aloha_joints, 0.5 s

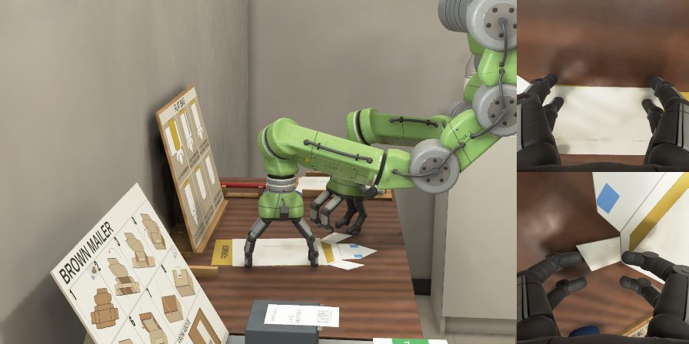R joints -34 -41 61 79 27 -103 22, 385 -20 14, 26 6 -96, 69 69 23, 46, tips 18 -32 132, 18 30 131, -18 30 130, -18 -30 130. L joints -2 -5 38 71 132 132 -39, 490 180 15, 0 -1 -100, 99 13 0, 120, tips 19 68 147, 18 -68 147, -18 -66 147, -18 68 147. Torso joints 726. Base. Camera 359 1881 617, 10 -97 -24, -99 -10 0
[-0.037, -0.092, 0.671, 1.247, 2.303, 2.309, -0.674, 0.95, 0.019, 0.068, 0.147, 0.018, -0.068, 0.147, -0.018, -0.066, 0.147, -0.018, 0.068, 0.147, -0.596, -0.715, 1.070, 1.386, 0.464, -1.794, 0.379, 0.37, 0.018, -0.032, 0.132, 0.018, 0.030, 0.131, -0.018, 0.030, 0.130, -0.018, -0.030, 0.130, 0.726, 0.000, 0.000, 0.000]

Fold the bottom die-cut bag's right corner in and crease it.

[-0.040, -0.103, 0.685, 1.231, 2.312, 2.289, -0.654, 0.96, 0.019, 0.068, 0.147, 0.018, -0.068, 0.147, -0.018, -0.063, 0.148, -0.018, 0.064, 0.148, -0.618, -0.643, 1.107, 1.349, 0.523, -1.934, 0.458, 0.33, 0.018, -0.027, 0.130, 0.018, 0.031, 0.130, -0.018, 0.030, 0.130, -0.018, -0.030, 0.130, 0.725, 0.000, 0.000, 0.000]
